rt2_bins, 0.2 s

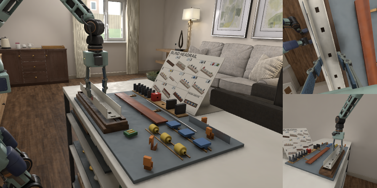R 411 -293 104, 0 1 -100, 98 -18 0, 55. Base. Camera -3 -1137 371, 60 75 -28, 79 -62 2

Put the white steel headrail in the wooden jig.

0 127 128 124 129 127 130 171 128 128 128
